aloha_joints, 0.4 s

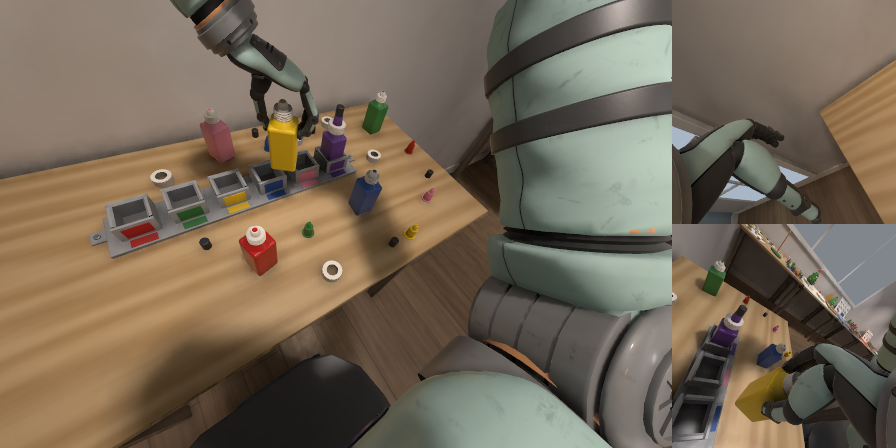R joints 144 50 -115 89 -110 145 -62, 503 -181 183, -1 -1 -100, -54 -84 1, 36, tips 13 15 104, 17 63 105, 3 63 105. L joints 117 115 -61 120 132 -113 88, 441 388 284, 0 1 -100, -95 -30 0, 81, tips 13 10 103, 18 -89 104, 3 -90 105. Torso joints 118. Base. Camera 217 -46 405, 38 -41 -83, -53 -83 17
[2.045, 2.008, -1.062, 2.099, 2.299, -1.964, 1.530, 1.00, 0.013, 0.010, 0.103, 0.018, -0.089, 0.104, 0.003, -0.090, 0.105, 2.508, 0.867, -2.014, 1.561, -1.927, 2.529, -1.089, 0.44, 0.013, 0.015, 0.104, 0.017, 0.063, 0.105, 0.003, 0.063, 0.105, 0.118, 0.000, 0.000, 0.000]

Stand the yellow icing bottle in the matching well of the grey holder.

[2.045, 2.009, -1.062, 2.099, 2.299, -1.963, 1.530, 1.00, 0.013, 0.010, 0.103, 0.018, -0.089, 0.104, 0.003, -0.090, 0.105, 2.485, 0.698, -1.986, 1.459, -1.961, 2.405, -1.243, 0.26, 0.013, 0.035, 0.100, 0.017, 0.050, 0.102, 0.003, 0.055, 0.103, 0.118, 0.000, 0.000, 0.000]
